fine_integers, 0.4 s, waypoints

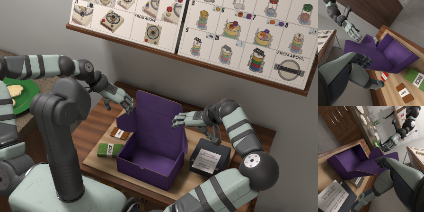R 507 -147 232, 19 6 -98, -3 100 6, 81, tips 13 -28 92, 18 107 92, 3 107 94, -10 107 91. L 500 128 235, 20 1 -98, -15 99 -2, 57, tips 12 -4 105, 18 -74 106, 3 -74 105, -10 -75 102. Base. Camera -416 -463 1286, 65 31 -69, 43 -91 -1
50682,-14721,23202,-424,29436,922,8060,1255,-2815,9203,1772,10734,9224,321,10730,9372,-1045,10660,9119,50014,12828,23497,-2299,29342,-87,5741,1230,-443,10468,1769,-7447,10563,329,-7441,10541,-1014,-7507,10215,0,0,0

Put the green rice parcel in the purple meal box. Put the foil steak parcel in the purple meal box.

57759,-18026,21202,-2590,29347,3655,8060,1266,-2862,9151,1775,10472,9381,321,10602,9399,-1053,10611,9151,48314,16448,23497,-9444,28093,-439,8060,1226,1015,10374,1776,-8879,10472,327,-8866,10546,-1016,-8940,10222,-6,-63,0
